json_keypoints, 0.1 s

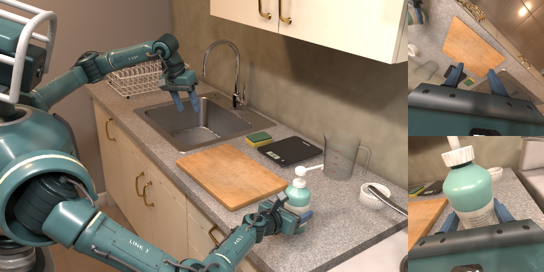R 707 -227 67, 95 21 -22, 22 -98 0, 70. L 542 120 302, 29 -6 -95, -40 90 -18, 56. Camera -8 -896 781, 46 77 -45, 86 -52 -1
{"right": {"points": [592.3, -252.6, 92.6, 696.9, -183.3, 66.8, 716.4, -270.7, 66.4]}, "left": {"points": [507.1, 127.8, 416.0, 527.3, 154.4, 294.8, 557.6, 86.6, 308.4]}}

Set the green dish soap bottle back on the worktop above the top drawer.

{"right": {"points": [591.4, -252.0, 89.3, 696.7, -185.9, 63.7, 714.8, -267.1, 63.5]}, "left": {"points": [506.3, 128.0, 416.4, 526.6, 154.6, 295.1, 556.9, 86.8, 308.8]}}
